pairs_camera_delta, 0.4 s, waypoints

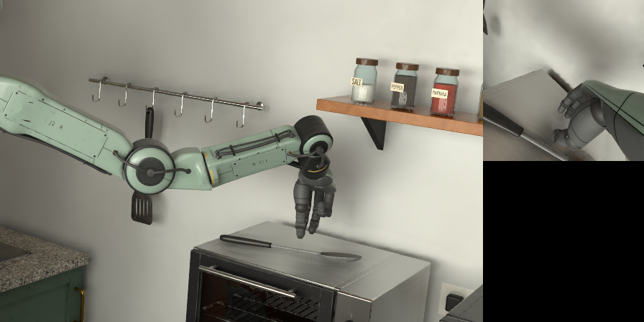R 143 151 1830, -12 97 20, 35 -15 93, 36, tips 20 29 149, 31 84 150, 8 83 150, -14 48 80. Camera 551, 8 -98 -20

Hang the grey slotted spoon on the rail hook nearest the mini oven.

position x=-81 y=-2 z=-12 rotation rx=+0.2 ry=-1.6 rz=-0.3 grip=+1 thumb thumb_x=+0 thumb_y=+0 thumb_z=+0 index index_x=+0 index_y=+0 index_z=+0 middle middle_x=+0 middle_y=+0 middle_z=+0 ring ring_x=+0 ring_y=+0 ring_z=+0
